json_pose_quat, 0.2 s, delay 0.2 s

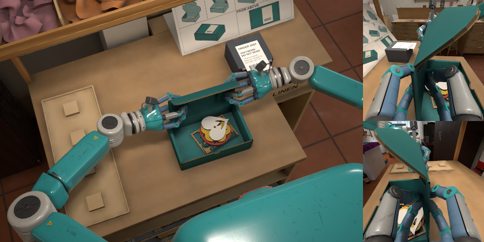R 478 -66 143, 9 98 -18, 68 -20 -70, 10, tips 0 -8 115, 13 0 119, 0 15 119, -9 0 118. L 479 60 143, 10 -98 -18, -69 -20 69, 12, tips 0 10 118, 14 0 119, 0 -16 120, -11 0 119. Base. Camera -56 225 1168, 43 -13 -89, -33 -94 -2
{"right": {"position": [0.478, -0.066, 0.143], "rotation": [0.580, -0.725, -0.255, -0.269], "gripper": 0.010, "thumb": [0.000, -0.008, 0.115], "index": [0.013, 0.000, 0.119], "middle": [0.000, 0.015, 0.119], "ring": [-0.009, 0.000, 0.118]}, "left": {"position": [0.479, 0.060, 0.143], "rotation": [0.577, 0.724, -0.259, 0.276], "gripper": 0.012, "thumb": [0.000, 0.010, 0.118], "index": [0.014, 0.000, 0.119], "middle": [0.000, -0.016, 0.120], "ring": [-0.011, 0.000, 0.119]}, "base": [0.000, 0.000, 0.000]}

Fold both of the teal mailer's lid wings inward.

{"right": {"position": [0.477, -0.066, 0.143], "rotation": [0.578, -0.726, -0.251, -0.274], "gripper": 0.090, "thumb": [0.000, -0.051, 0.123], "index": [0.056, 0.000, 0.122], "middle": [0.000, 0.056, 0.122], "ring": [-0.055, 0.000, 0.123]}, "left": {"position": [0.480, 0.060, 0.143], "gripper": 0.092, "thumb": [0.000, 0.054, 0.123], "index": [0.055, 0.000, 0.122], "middle": [0.000, -0.056, 0.123], "ring": [-0.056, 0.000, 0.122]}}
